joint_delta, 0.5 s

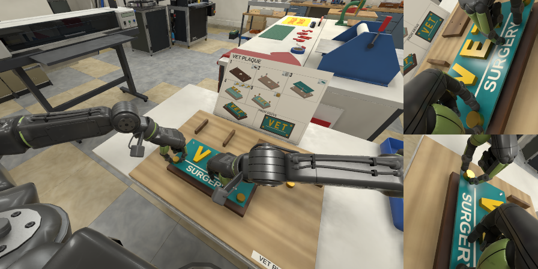R joints 92 17 -101 118 57 -53 53, 349 93 71, 1 0 -100, 48 87 1, 19, tips 15 23 124, 14 71 125, 6 44 75, -10 40 66, -21 39 60. L joints 65 83 -74 127 86 -49 -7, 375 254 74, 0 0 -100, -65 76 0, 10, tips 13 -28 124, 22 -62 125, 7 -44 70, -10 -42 63, -22 -41 56. Torso joints 407. Base. Camera 93 34 529, 66 29 -70, 40 -92 0

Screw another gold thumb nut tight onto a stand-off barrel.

R484501488498476504507499t503501501i500501501m500500500r500500500l500500500 L500499500497503500496506t504504500i494495500m500500499r500500500l501500499 B500500500
